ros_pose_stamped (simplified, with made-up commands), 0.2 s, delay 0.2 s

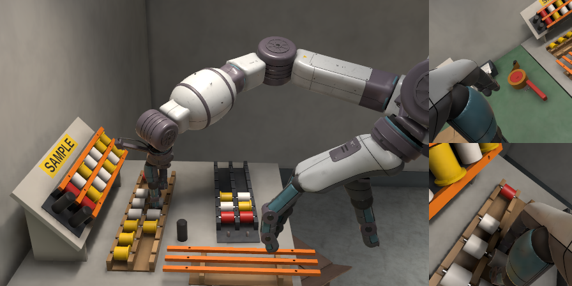R 865 -146 42, -1 25 -97, 3 -97 -25, 14, tips 21 33 153, 23 81 155, 9 54 86. L 520 398 334, 0 0 -100, -100 0 0, 119, tips 22 14 152, 30 -130 154, 6 -130 154. Base. Camera 654 929 726, 4 -91 -42, -100 -4 0
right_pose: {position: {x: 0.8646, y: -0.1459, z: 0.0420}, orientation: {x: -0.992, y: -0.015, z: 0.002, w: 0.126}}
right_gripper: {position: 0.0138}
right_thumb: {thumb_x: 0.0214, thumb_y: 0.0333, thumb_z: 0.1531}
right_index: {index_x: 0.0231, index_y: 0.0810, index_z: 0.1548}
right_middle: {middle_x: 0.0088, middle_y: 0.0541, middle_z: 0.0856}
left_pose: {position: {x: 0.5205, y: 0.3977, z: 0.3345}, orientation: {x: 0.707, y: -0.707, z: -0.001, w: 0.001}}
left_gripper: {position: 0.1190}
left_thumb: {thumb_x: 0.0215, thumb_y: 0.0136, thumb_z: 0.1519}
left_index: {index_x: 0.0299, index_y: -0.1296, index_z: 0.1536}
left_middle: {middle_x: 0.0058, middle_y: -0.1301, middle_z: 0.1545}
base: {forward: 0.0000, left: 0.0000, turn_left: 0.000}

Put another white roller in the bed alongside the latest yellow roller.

right_pose: {position: {x: 0.8383, y: -0.1580, z: 0.0881}, orientation: {x: -0.991, y: -0.015, z: 0.000, w: 0.134}}
right_gripper: {position: 0.0000}
right_thumb: {thumb_x: 0.0223, thumb_y: 0.0408, thumb_z: 0.1516}
right_index: {index_x: 0.0239, index_y: 0.0745, index_z: 0.1534}
right_middle: {middle_x: 0.0088, middle_y: 0.0541, middle_z: 0.0799}
left_pose: {position: {x: 0.5202, y: 0.3980, z: 0.3346}, orientation: {x: 0.707, y: -0.707, z: 0.000, w: 0.001}}
base: {forward: 0.0001, left: -0.0002, turn_left: 0.000}
